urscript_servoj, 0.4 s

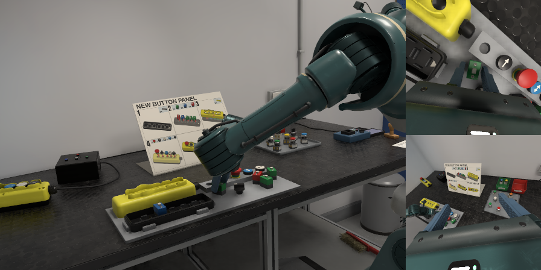R joints 24 73 13 136 -102 70 26, 428 -273 435, 82 35 -44, 39 -92 -1, 110. L joints 46 42 -64 100 -139 82 68, 494 218 37, 31 8 -95, 26 -97 0, 37. Torso joints 438. Base. Camera -307 857 459, 78 -58 -24, -60 -79 -7
servoj([0.4161, 1.2701, 0.2284, 2.3814, -1.7764, 1.2189, 0.4606]) # right
rq_move(0) # right
servoj([0.7987, 0.7369, -1.1237, 1.7534, -2.4235, 1.4255, 1.1797]) # left
rq_move(169) # left
set_torso([0.438])
set_base([0.000, 0.000, 0.0000])

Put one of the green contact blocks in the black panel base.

rq_move(227) # left
set_base([0.000, 0.000, -0.0003])
